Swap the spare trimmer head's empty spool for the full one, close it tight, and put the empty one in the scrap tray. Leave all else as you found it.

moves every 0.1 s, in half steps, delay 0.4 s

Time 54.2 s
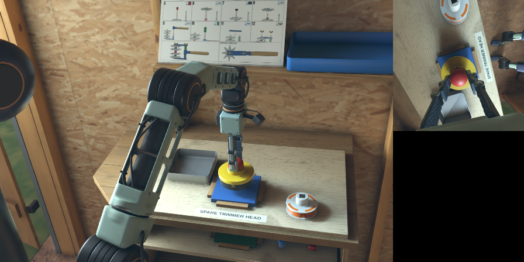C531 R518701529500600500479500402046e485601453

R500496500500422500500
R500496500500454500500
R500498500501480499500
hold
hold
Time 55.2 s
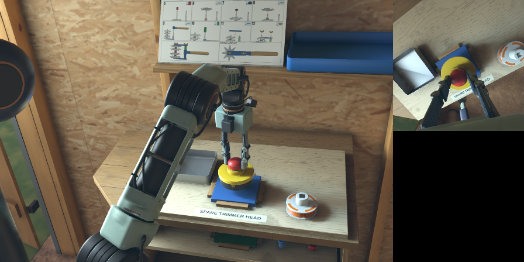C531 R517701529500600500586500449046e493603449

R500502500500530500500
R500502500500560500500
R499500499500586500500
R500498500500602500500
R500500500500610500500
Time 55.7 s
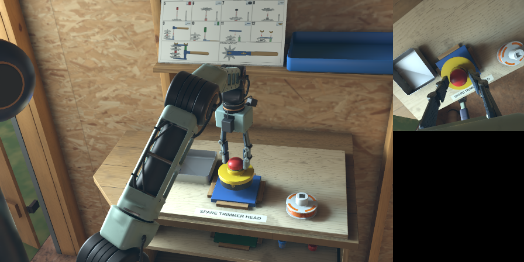C531 R518700529500600500585500448058e493603449

R500502500501612501500
R500500500501610501500
R500500500499610501500
R500500500499612501500
R500500500500612500500e470496515
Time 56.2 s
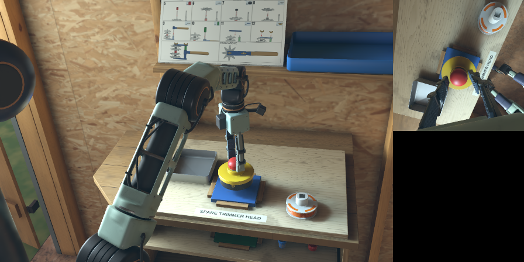C531 R518700529500600500521500402058e488601451

R500498500500610500500
R499500501500610500500
R500502500500612500500
R499500499500610500500
R499500499501610501500
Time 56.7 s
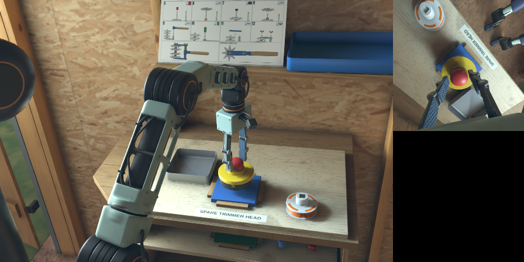C531 R518700529500600500426500433058e481601454

R500502500501610501500
R501500499499612501500
R500500500499610501500
R500500500500610500500
R500500500500612500500
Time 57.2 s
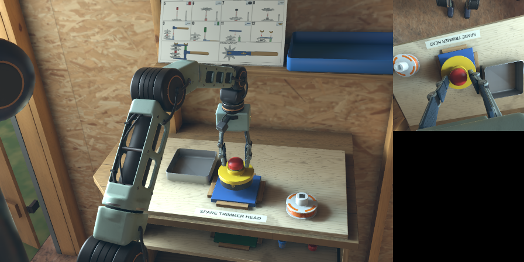C531 R517700529500600500404500529058e475601458

R500500500500612500500
R500502500500610500500e472510517
R500502500500610500500
R499500501500612500500
R500500500500612500500
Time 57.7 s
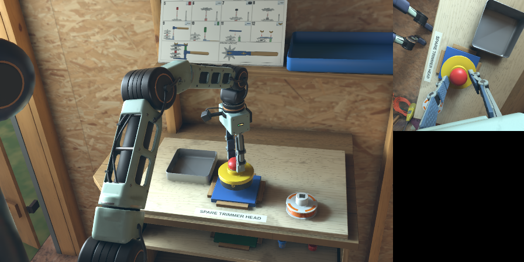C531 R518700529500600500477500597058e469602461

R500500500500610500500
R500500500500610500500
R500500500500610500500
R500502500500612500500
R500502500500608500500
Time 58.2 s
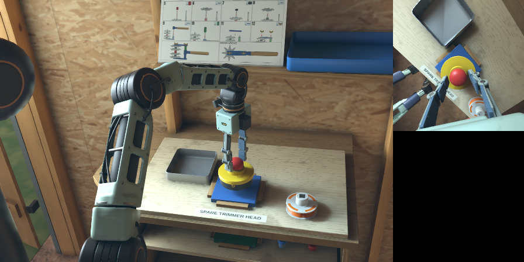C531 R518700529500600500573500568058e463605465

R500500500500594500500
R500500500500574500500e481516513
R500500500500544500500
hold
R501500499500502500500
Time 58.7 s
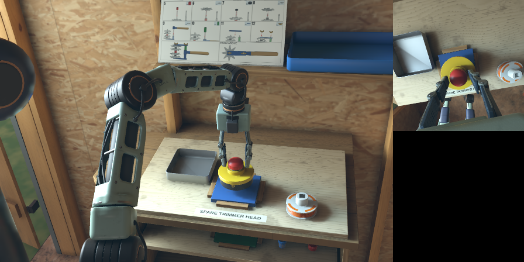C531 R518700529500600500596500472058e458609469

R501500499500500500476
hold
hold
hold
hold
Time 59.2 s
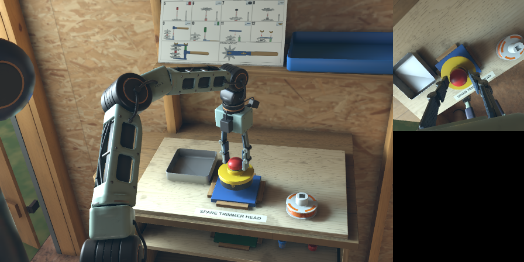C531 R518700529500600500580500440058e455611470

hold
hold
hold
R500500500500470500500
R500500500500436500500
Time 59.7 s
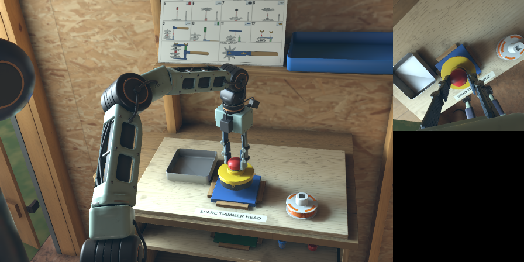C531 R517700529500600500580500440046e455611470

R500500500500412500500
R500500500500398500500
R500500500501390499500
R501500499501388499500
R503500500501386499500
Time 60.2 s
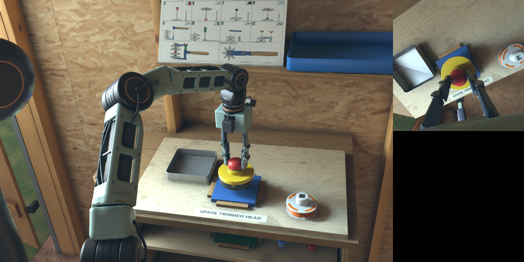C531 R517700529500600500592500460046e456610470

R501500501501388499500
R501500501501390499500
R501500501501390499500
R501500501501388499500
R501500501501388499500e516492487
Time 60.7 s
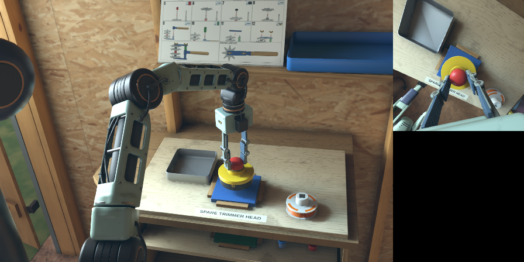C531 R517700529500600500583500556046e462606466

R501500501501390499500
R501500501501390499500
R501500501501388499500
R501500501501390499500
R501500501501390501500
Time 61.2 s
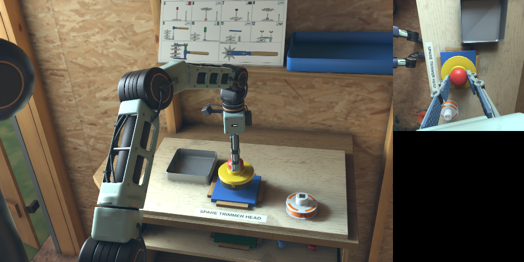C531 R517700529500600499493501600046e468603462

R501500501500390500500
R501500501501388499500
R501500501501388501500
R501500501500390500500
R501500501501390499500
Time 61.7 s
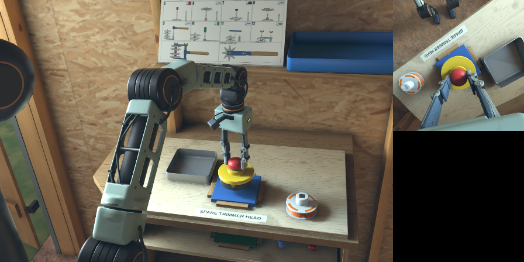C531 R517700529500600499411500545046e474601458

R501500501500388500500
R501500501500388500500
R501500501501390499500e517500492
R501500501501388499500
R501500501500388500500
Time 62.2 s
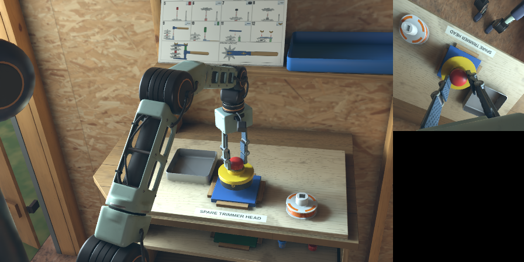C531 R517700529500600500416500446046e481601455

R501500501500390500500
R501500501501388499500
R501500501501390499500
R501500501501406499500
R501500501501424499500
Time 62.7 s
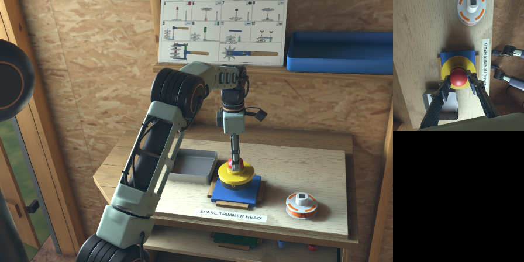C531 R517700529500600500505500400046e487602452

R501500501501458499500
hold
R501500501500498500500
hold
hold
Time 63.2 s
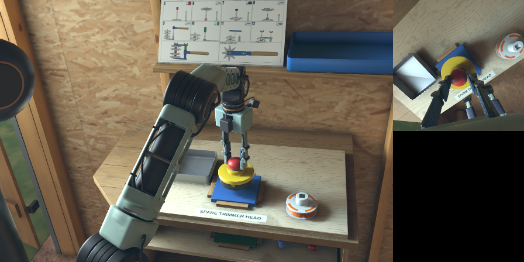C531 R517700529500600500583500444046e493603449

R501500501501502499512
hold
hold
R499502499
R499502499500504500500
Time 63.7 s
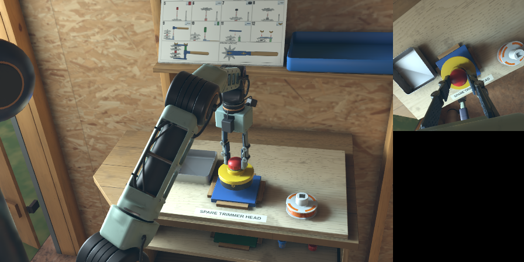C531 R517700529500600500586500449046e493603449

R499500499500530500500
R497500500499560501500
R499500501499586501500
R500502500500604500500
R500500500500610500500
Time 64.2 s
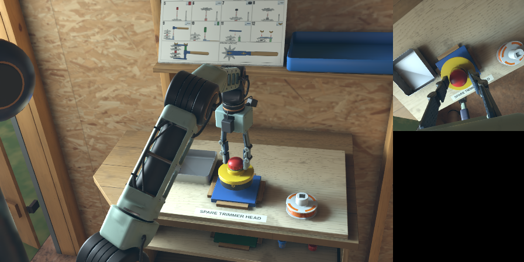C531 R518700529500600500584500446058e493603449

R500498500501612501500
R500500500500612500500
R500500500500612500500
R500500500500610500500
R501500499500612500500e472498514
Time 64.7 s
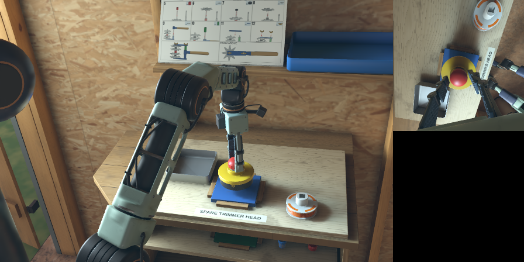C531 R517700529500600500512500401058e488602451

R500500500500610500500
R499500501500610500500
R500500500501610501500
R500500500501612501500
R500500500499612501500
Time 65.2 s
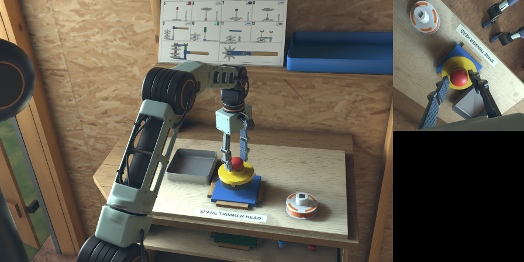C531 R518700529500600500419500441058e481601454

R499500499499610501500
R500500500500610500500
R500500500500610500500
R500502500500610500500
R500500500500610500500e473506515
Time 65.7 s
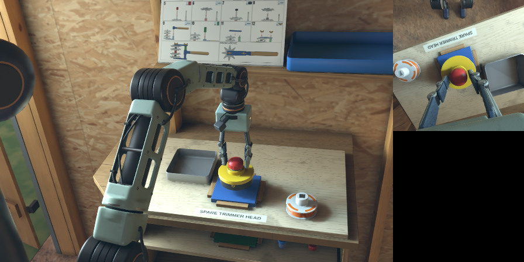C531 R518700529500600500408500539058e475601458

R500498500500610500500
R500500500500612500500
R500502500500612500500
R500500500500610500500
R500500500500610500500
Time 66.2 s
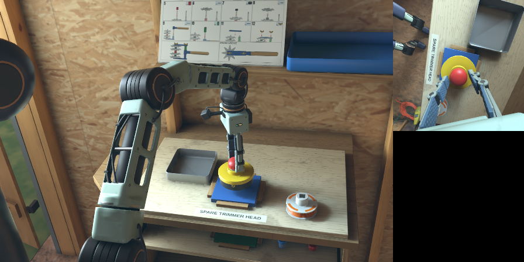C531 R518700529500600500487500599058e469603461

R500500500500612500500
R500500500500610500500
R500500500500610500500e473516515
R500500500500610500500
R500502500500608500500
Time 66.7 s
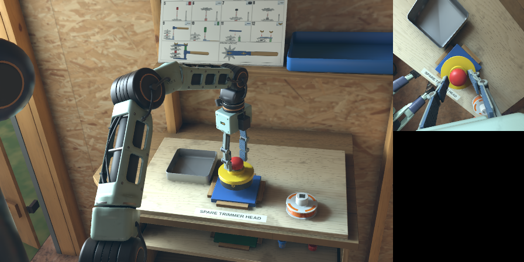C531 R518700529500600500580500561058e463605465

R501500499500594500500
R500500497500576500500
R500500500500542500500
R500500500500514500500
R500500500500502500500
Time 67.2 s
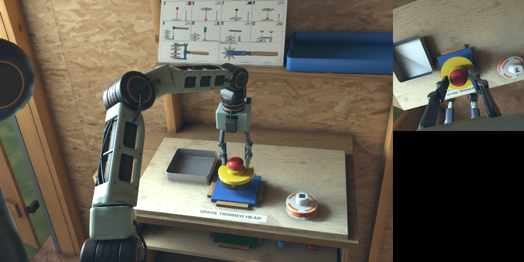C531 R518700529500600500593500464058e457609469

R500500500500500500477
hold
hold
hold
hold
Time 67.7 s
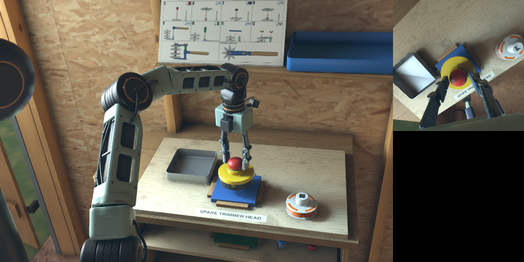C531 R518700529500600500580500440058e455610470

hold
hold
hold
R500500500500470500500
R500500500500436500500
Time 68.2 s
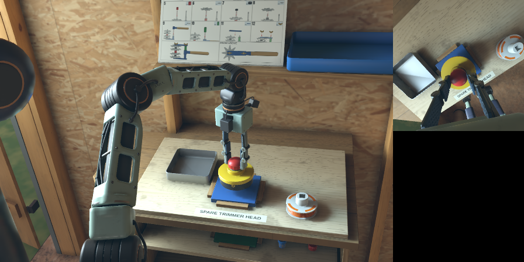C531 R517700529500600500580500440045e455610470

R500500500500412500500
R501500499500398500500
R501500499500390500500
R501500499501388499500e516488487
R500500500501388499500
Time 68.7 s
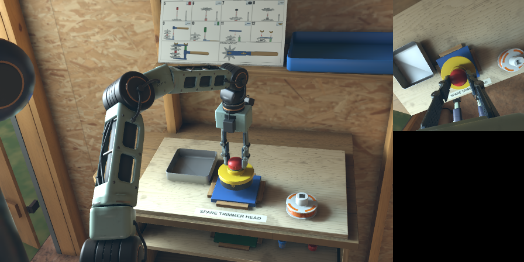C531 R517700529500600500595500468045e457609469

R500500500501390499500
R503500500501388499500
R503500500501388499500
R503500500501390499500
R501500501501388499500
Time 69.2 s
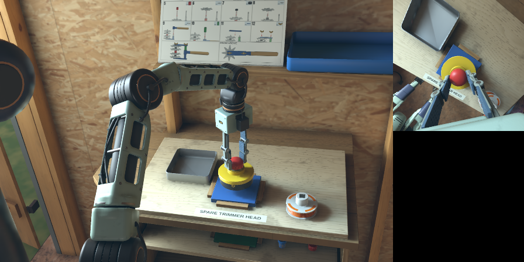C531 R517700529499600500576501564045e462606466

R501500501501390499500
R501500501501388499500
R501500501501388499500
R501500501501388499500
R501500501501390499500
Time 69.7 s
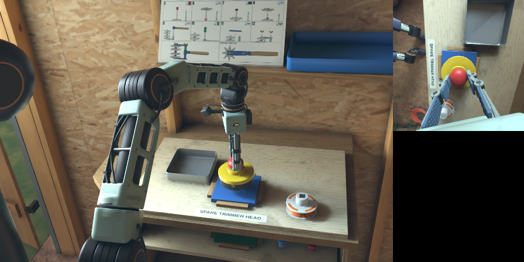C531 R517700529500600499483501599045e468603462

R501500501501388501500
R501500501500390500500
R501500501501390499500
R501500501500390500500e519496490
R501500501500388500500
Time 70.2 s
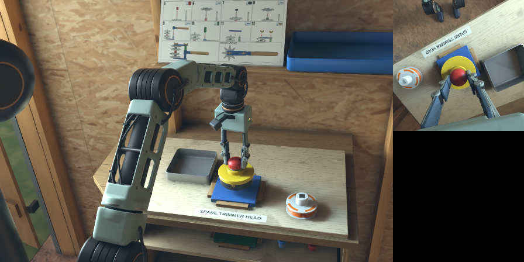C531 R517700529500600499406500535045e474601458

R501502501501390499500
R501502501500388500500
R501502501500388500500
R501502501501388499500
R501502501500390500500
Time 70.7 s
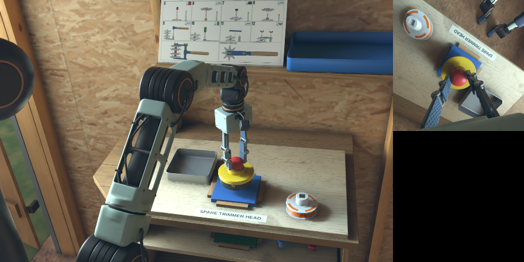C531 R517700529500600500423500437045e480600455

R501502501500388500500
R501502501501388499500
R501502501501390499500
R501502501501406499500
R501502501501424499500
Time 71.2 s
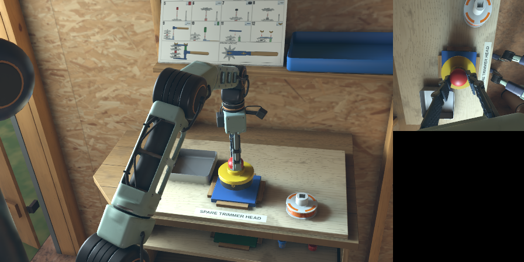C531 R518700529500600500515500401045e487601452

R501502501501456499500
hold
hold
hold
R501502501500502500513
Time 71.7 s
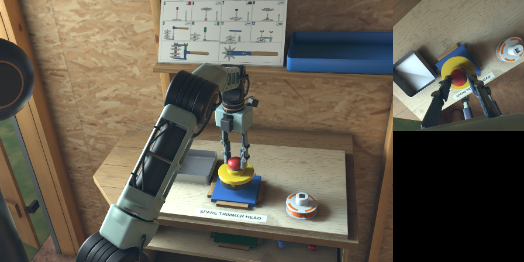C531 R517700529500600500585500447045e493603449

hold
hold
hold
hold
hold
R499500499500516500500e489496503
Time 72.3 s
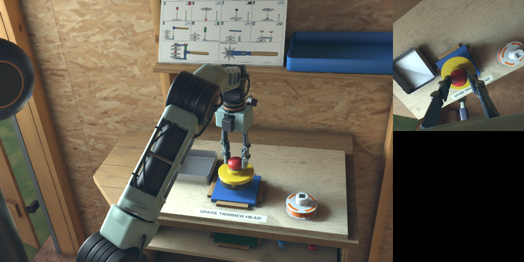C531 R518700529500600500586500449052e494603449

R499500499500544500500
R499498501500574500500
R500500500500596500500
R500500500500606500500
R500500500500610500500
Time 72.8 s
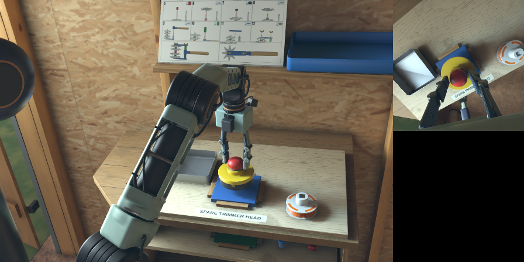C531 R518700529500600500583500445058e493603449

R500500500500610500500
R500500500500610500500
R500500500500610500500
R500500500501612501500
R500500500501610501500
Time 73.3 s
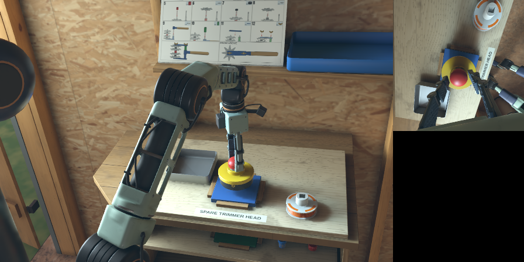C531 R518700529500600500511500401058e487601452

R500500500500610500500
R500500500499610501500
R500500500499612501500
R500500500500610500500
R499500501500610500500e470502515
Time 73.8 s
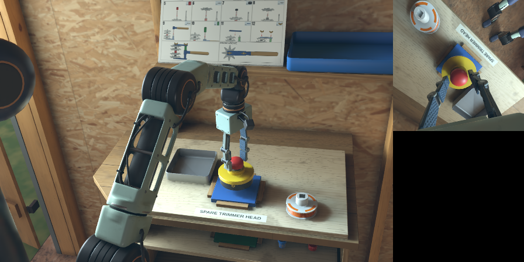C531 R518700529500600501420500440058e481600454

R500500500500612500500
R500500500500610500500
R500500500500610500500
R500500500500610500500
R500500500501610501500
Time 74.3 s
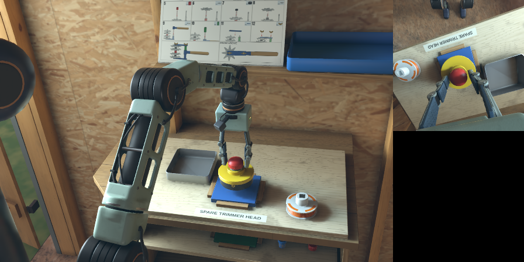C531 R518700529500600500408500539058e474601458

R500500500501610501500
R500500497500612500500
R500502500500612500500
R500502500500610500500
R500500500500610500500
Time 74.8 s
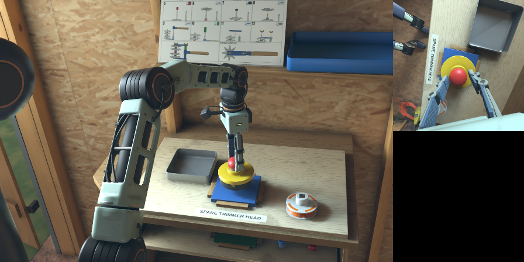C531 R518700529500600500487500599058e468602462

R500498500500610500500e474516517
R500500500500612500500
R500500500500612500500
R500500500500612500500
R500500500500602500500
